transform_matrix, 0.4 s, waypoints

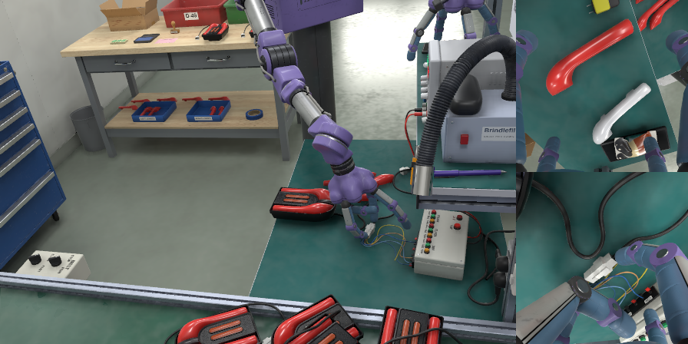R 806 -308 27, 25 21 -95, 79 52 32, 56, tips 0 35 122, 37 0 179, 0 110 179, -37 0 179. L 738 14 423, 0 0 -100, -36 -93 0, 195, tips 0 110 179, 110 0 179, 0 -110 179, -110 0 179. Camera 1725 -931 926, -80 29 -53, 41 90 -13
right matrix: -0.556 0.792 0.251 0.806 0.830 0.518 0.207 -0.308 0.034 0.324 -0.946 0.027; gripper: 0.056; thumb: 0.000 0.035 0.122; index: 0.037 0.000 0.179; middle: 0.000 0.110 0.179; ring: -0.037 0.000 0.179
left matrix: 0.933 -0.360 -0.001 0.738 -0.360 -0.933 0.000 0.014 -0.001 0.000 -1.000 0.423; gripper: 0.195; thumb: 0.000 0.110 0.179; index: 0.110 0.000 0.179; middle: 0.000 -0.110 0.179; ring: -0.110 0.000 0.179

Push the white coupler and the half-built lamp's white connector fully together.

right matrix: -0.538 0.797 0.273 0.806 0.842 0.497 0.209 -0.307 0.031 0.342 -0.939 0.024; thumb: 0.000 0.034 0.122; ring: -0.037 0.000 0.180
